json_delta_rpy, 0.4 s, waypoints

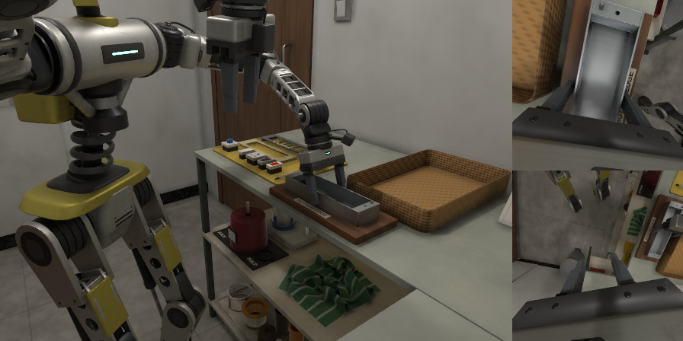R 385 -78 1137, -11 9 -99, 16 98 7, 46. L 479 243 840, 27 -19 -95, -58 -81 0, 84. Base. Camera 611 -598 1246, -34 86 -37, 93 36 -2

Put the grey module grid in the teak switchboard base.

{"right": {"position": {"x": -19.1, "y": 33.7, "z": -38.5}, "rotation": {"roll": 7.0, "pitch": 20.8, "yaw": -25.1}}, "left": {"position": {"x": -1.8, "y": 0.7, "z": 31.5}, "rotation": {"roll": 0.2, "pitch": 0.1, "yaw": 0.0}}, "base": {"forward": 0.3, "left": 0.0, "turn_left": 0.0}}
